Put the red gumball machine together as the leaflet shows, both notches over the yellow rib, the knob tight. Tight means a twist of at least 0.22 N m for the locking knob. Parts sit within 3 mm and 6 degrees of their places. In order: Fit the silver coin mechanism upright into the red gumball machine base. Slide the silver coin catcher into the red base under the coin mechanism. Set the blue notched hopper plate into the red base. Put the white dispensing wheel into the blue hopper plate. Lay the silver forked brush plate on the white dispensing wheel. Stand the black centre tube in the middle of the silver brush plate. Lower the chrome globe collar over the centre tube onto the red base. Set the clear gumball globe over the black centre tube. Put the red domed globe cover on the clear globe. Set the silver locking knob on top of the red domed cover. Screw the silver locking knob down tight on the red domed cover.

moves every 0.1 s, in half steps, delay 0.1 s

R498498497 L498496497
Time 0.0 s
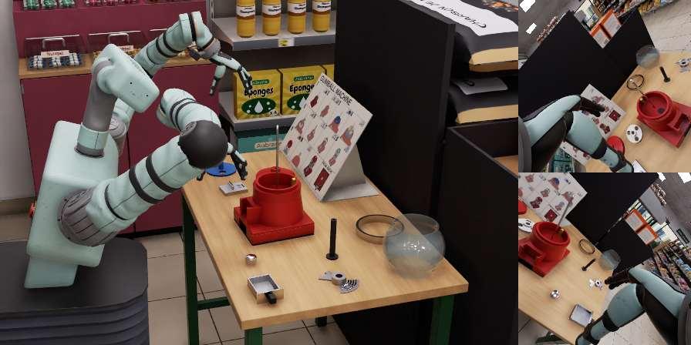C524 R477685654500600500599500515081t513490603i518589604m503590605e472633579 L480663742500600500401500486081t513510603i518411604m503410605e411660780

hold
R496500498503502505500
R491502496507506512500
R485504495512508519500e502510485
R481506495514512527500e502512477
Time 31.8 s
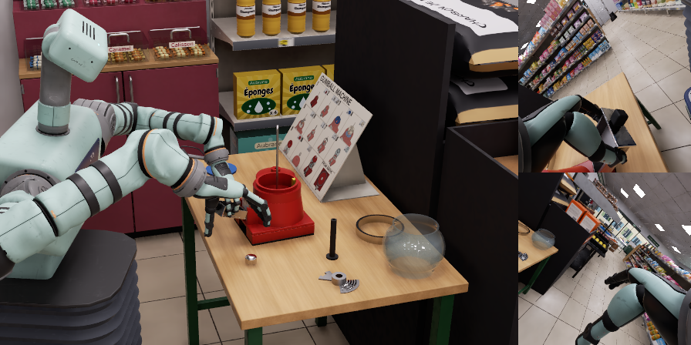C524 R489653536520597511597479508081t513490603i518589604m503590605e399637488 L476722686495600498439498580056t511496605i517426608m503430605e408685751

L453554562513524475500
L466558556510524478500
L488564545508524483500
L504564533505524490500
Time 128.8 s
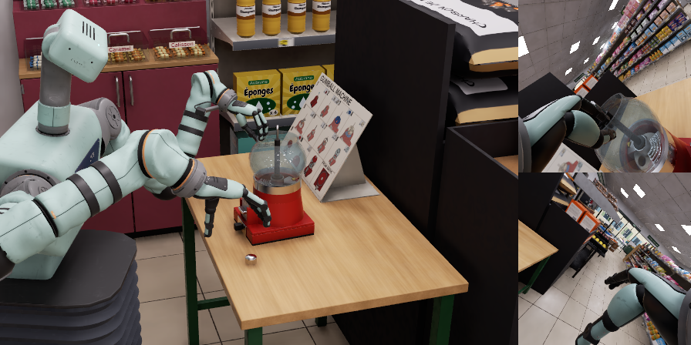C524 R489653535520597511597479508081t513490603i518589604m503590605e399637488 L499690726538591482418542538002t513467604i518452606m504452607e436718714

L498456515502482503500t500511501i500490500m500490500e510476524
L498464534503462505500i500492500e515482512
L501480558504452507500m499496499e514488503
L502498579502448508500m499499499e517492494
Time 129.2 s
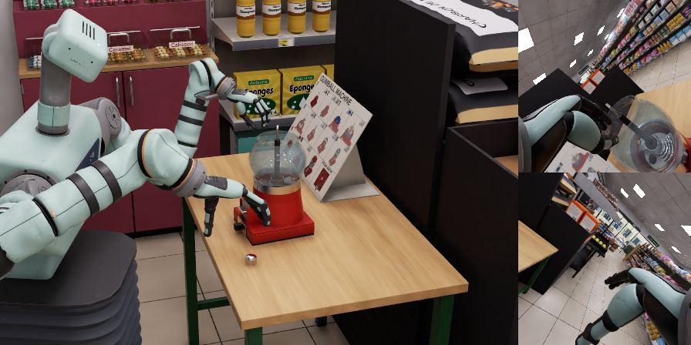C524 R489653536520597511597479508081t513490603i518589604m503590605e399637488 L499682730538592488412539527020t513476604i518443605m504443606e437713719

L504512591504448510500t500502500e525494483
L507524595502450511500e526494482
L512532591501454513500
L517540588499458514500
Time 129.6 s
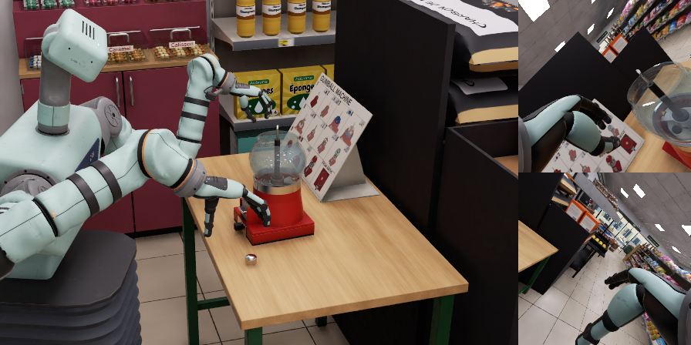C524 R489653535520597511597479508081t513490603i518589604m503590605e399637488 L500684750532595503406533492024t513479605i518442605m503442605e441711718

L520546586498460515500
L523552582496462517500
L523558580495464515500
L522562578496466512500
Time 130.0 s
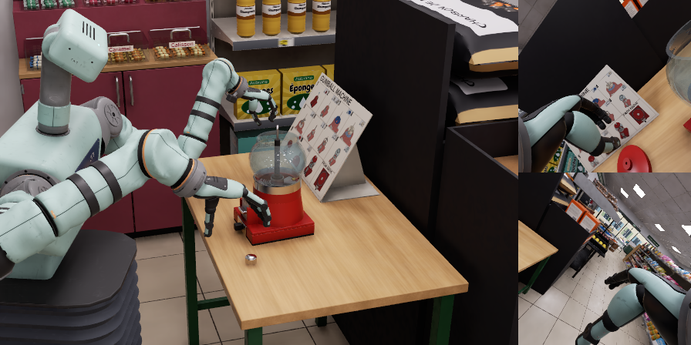C524 R489653536520597511597479508081t513490603i518589604m503590605e399637488 L504695769519598507409520463024t513479605i518442605m503442605e442708720

L522564574497466511500
L520568570496468509500
L518574564495468508500
L517578558495468508500
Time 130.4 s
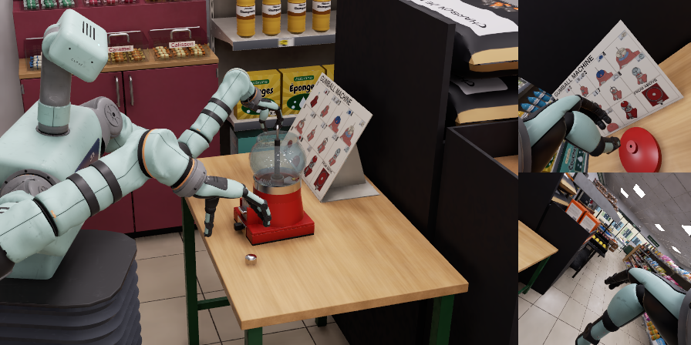C524 R489653536520597511597479508081t513490603i518589604m503590605e399637488 L509709785508600505420509441025t513479605i518442605m503442605e442704726

L514584545494470506500
L511584533496472505500
L504570518498478504500
L500550507498486501500
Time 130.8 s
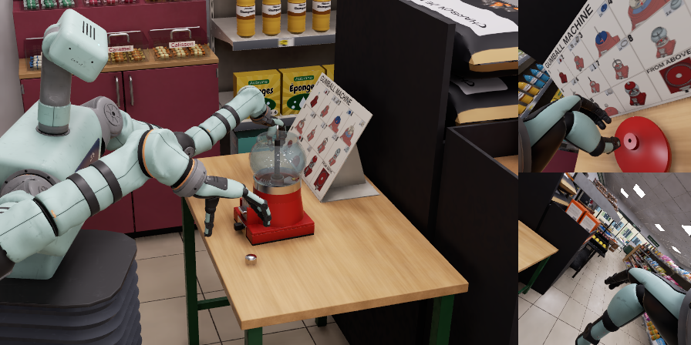C524 R489653536520597511597479508081t513490603i518589604m503590605e399637488 L513728795501600501435501424025t513479605i518442605m503442605e444698729

L498526501
L499506498
hold
hold
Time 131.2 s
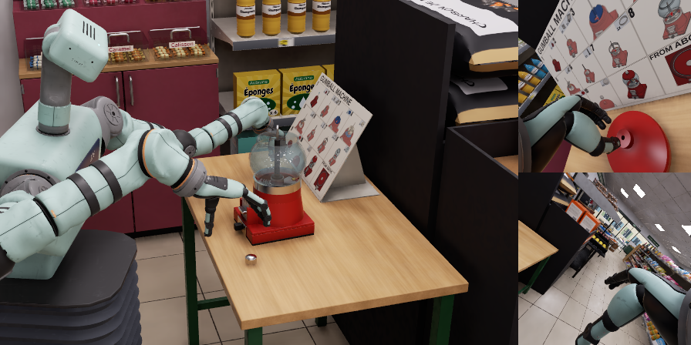C524 R489653536520597511597479508081t513490603i518589604m503590605e399637488 L513735797500600500440500420025t513479605i518442605m503442605e444698729

L497498499
hold
L497504499500498500500t500506500i500495500m500495500
L499520498t500508500i500492500m500492500
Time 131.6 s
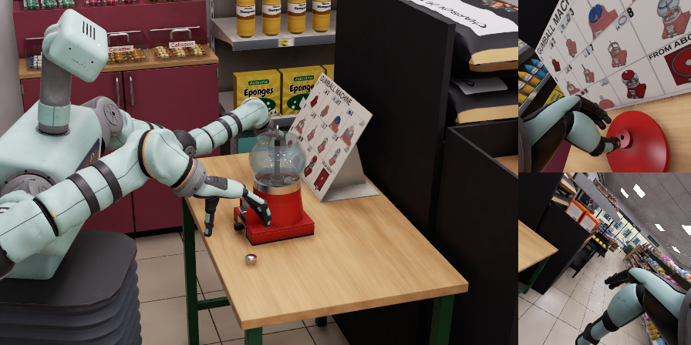C524 R489653536520597511597479508081t513490603i518589604m503590605e399637488 L513735797500600500440500420025t513479605i518442605m503442605e444698729

L498530497
L496530498
L497528499t500502500
L497524499
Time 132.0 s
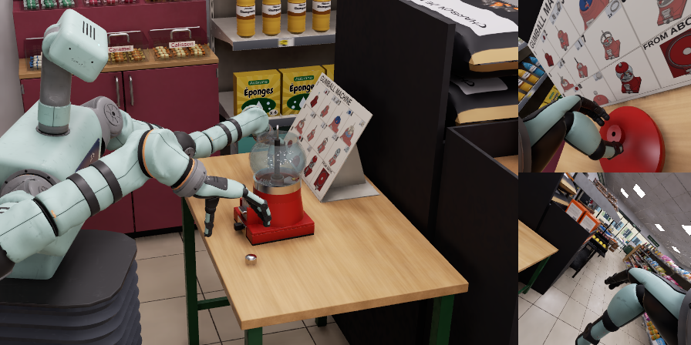C524 R489653536520597511597479508081t513490603i518589604m503590605e399637488 L513742796500600500441500420040t513487605i518434605m503434605e444698728

L497514499500500500500
L497504499
hold
hold
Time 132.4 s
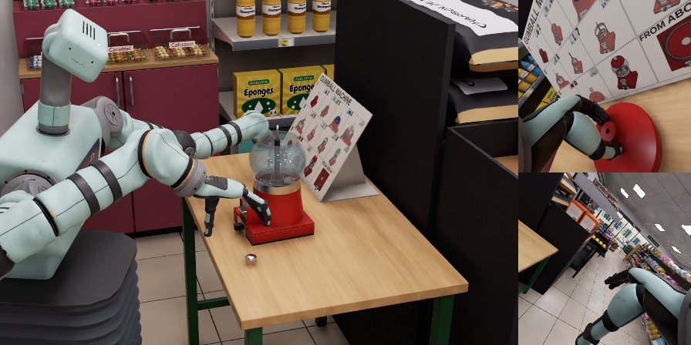C524 R489653536520597511597479508081t513490603i518589604m503590605e399637488 L513746796500600500441500420041t513487605i518434605m503434605e444698729

hold
hold
L498496497
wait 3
Lt500494500i500505500m500505500
hold
